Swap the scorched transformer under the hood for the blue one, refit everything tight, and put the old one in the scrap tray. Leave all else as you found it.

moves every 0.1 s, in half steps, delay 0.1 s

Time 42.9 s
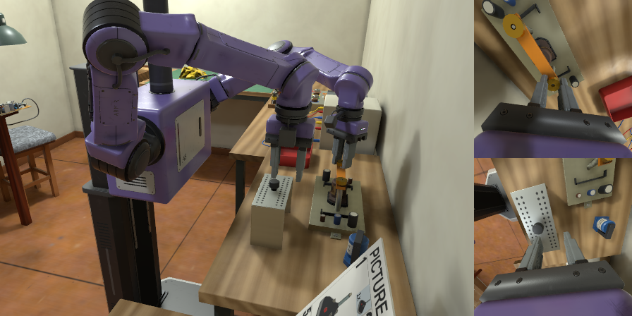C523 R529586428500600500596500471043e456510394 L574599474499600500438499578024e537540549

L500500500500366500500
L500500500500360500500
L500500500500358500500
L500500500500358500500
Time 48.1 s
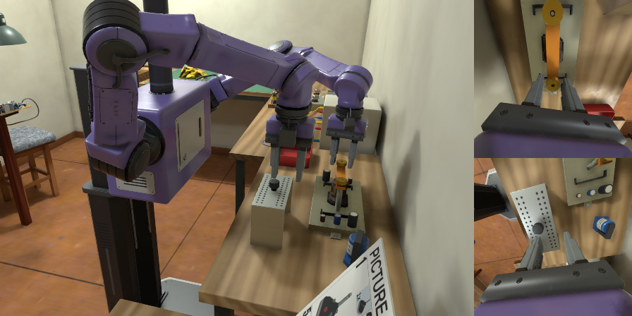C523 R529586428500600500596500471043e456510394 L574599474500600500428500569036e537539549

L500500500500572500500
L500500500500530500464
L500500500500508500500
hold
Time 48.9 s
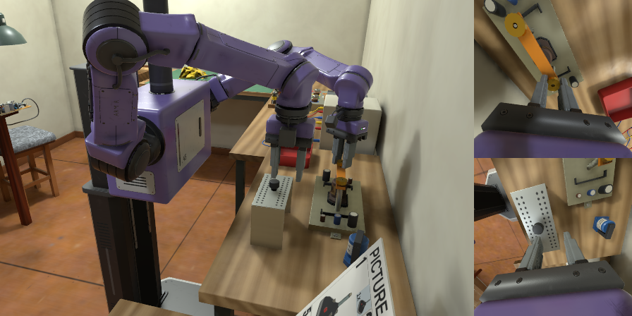C523 R529586428500600500596500471043e456510394 L574599474500600500432500574024e537539549

L500500500500366500500
L500500500500360500500
L500500500500358500500
L500500500500358500500
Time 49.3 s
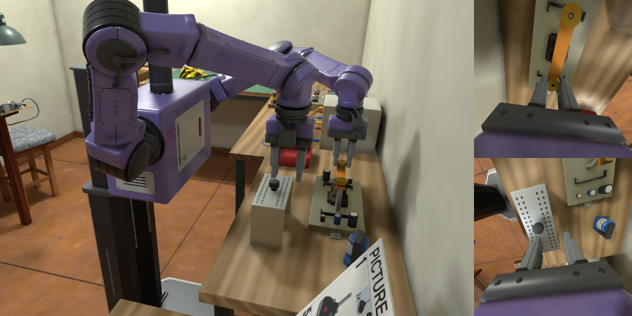C523 R529586428500600500596500471043e456510394 L574599474500600500400500501024e537540549

L500500500500358500500
L500500500500358500500
L500500500500358500500
L500500500500358500500
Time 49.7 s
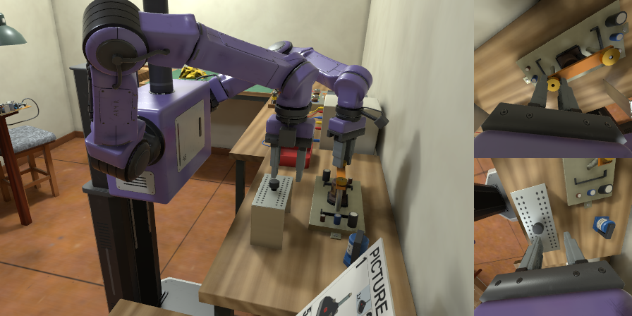C523 R529586428500600500596500471043e456510394 L574599474500600500433500425024e537540550

L500500500500358500500
L500500500500358500500
L500500500500358500500
L500500500500358500500e498496499
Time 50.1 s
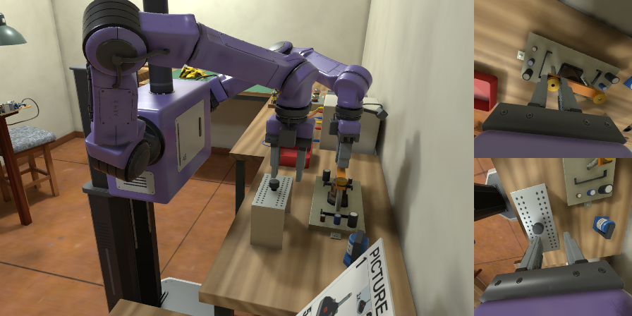C523 R529586428500600500596500471043e456510394 L574599474500600500523500403024e538540550

L500500500500358500500
L500500500500358500500
L500500500500358500500
L500498500500358500500
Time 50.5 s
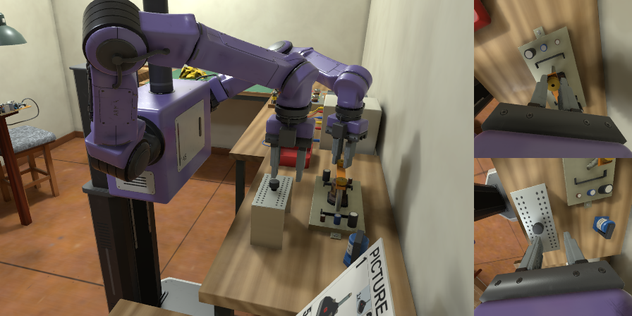C523 R529586428500600500596500471043e456510394 L574599474500600500583500444024e537540549

L500494500500356500500
L500492500500356500500
L500492500500358500500
L500492500500384500500
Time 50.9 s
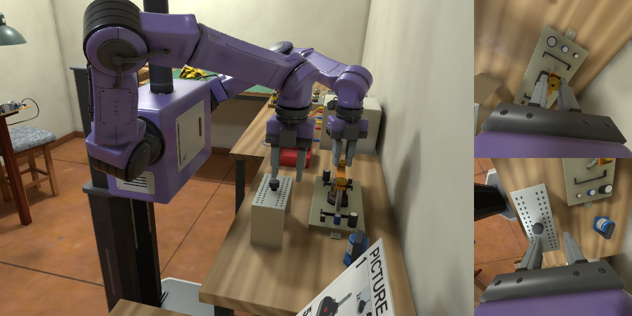C523 R530586428500600500596500471043e456510394 L574598474500600500597500526024e538540549

L500496500500428500500
hold
L500500500
hold
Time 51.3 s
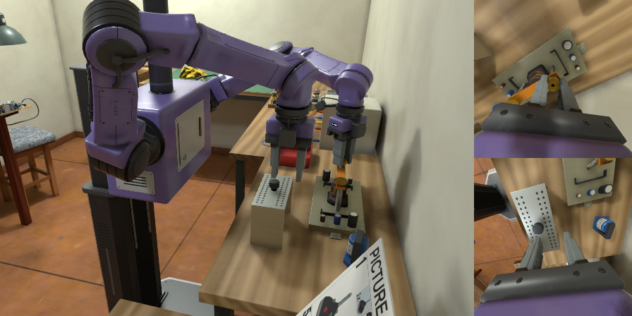C523 R530586428500600500596500471043e456510394 L574598474500600500584500555024e538540549

hold
L498478499500510500500
L496460502500518500500
L487456513500530500500
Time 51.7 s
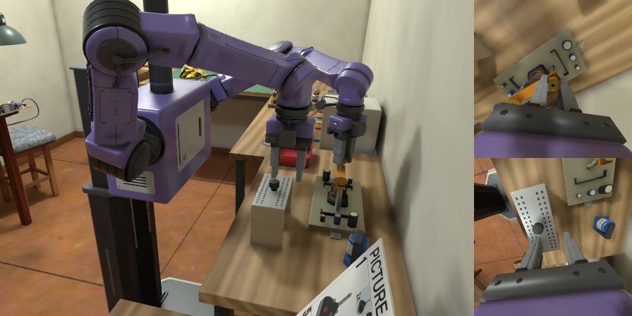C523 R530586428500600500596500471043e456510394 L574595474500600500586500551024e537539549

L472472530500538500500
L452508553500548500500
R502500504 L434544575500554500500
R522500513500502500500 L421570588500558500500
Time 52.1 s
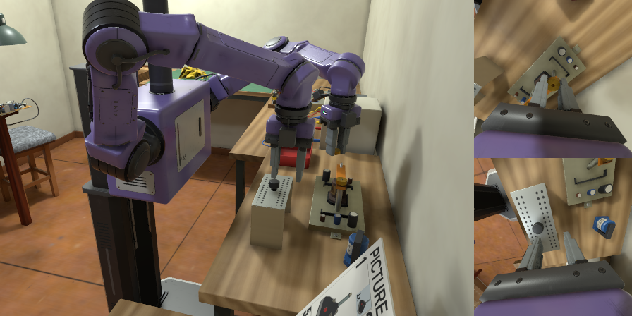C523 R530586428500600500596500471043e456510394 L565596483501600500597499522024e535538559

R546500528500506500500 L415580594502560501500
R582500547500510500500 L420588587502558501500
R610500562498512499500e601512568 L430594577502556501500
R629500573500514500500 L452592553501544503500
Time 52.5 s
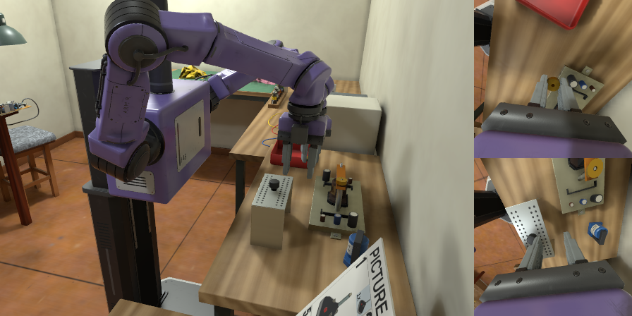C523 R544586436499600500594501465043e467510402 L552612498501600500599499488024e532543577

R631502577501514498500e610530601 L474584528501532503500
R617504569501512498500e590530610 L489562510500520500500
R595508555499510497500e570532596 L496542502500512500500
R560512536e545526565 L497524501
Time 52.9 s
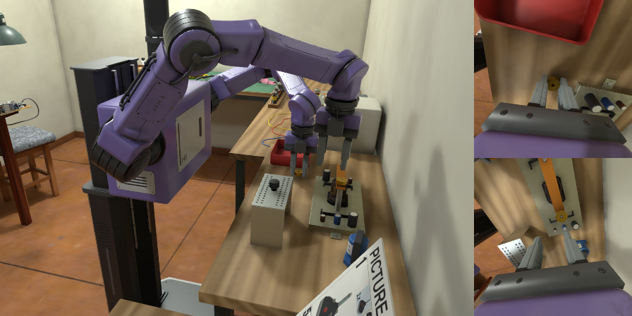C523 R562586446499600500591501459043e484516419 L550622500500600500597500476024e532548580

R531518519e522516537 L498514499
R511518504e506504520
R504514498e501498514
Re498498508
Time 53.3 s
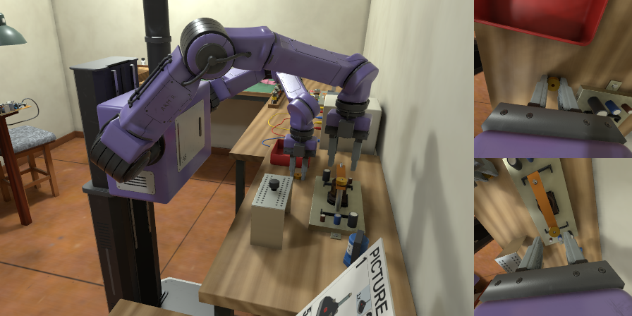C523 R566589448500600500591500458043e488518424 L550623500500600500597500475024e532549580

L500502500
R500500500 L500502500500500500500
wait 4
R503500499
hold
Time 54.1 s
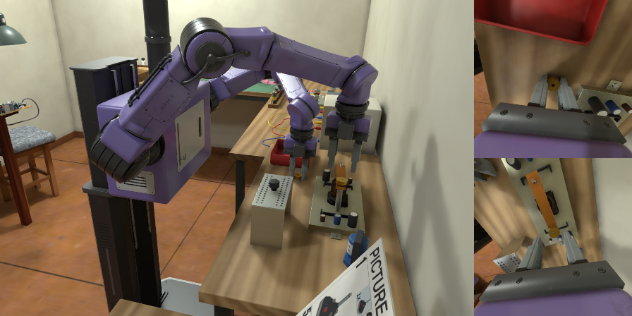C523 R566590448500600500591500458043e487518425 L550623500501600500597500475024e532549580

hold
hold
R504516500502502501500 L500502500500500500518
R507532500
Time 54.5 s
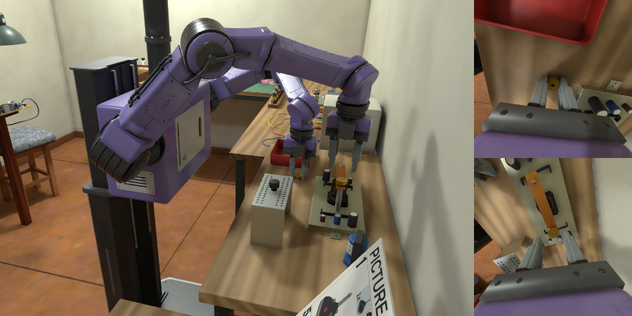C523 R566590448500600500591500458043e488518425 L550623500501600500597499475030e532549580

R507546500
R504546500 L500496500
R502536501 L500472500
R500524500 L503442499
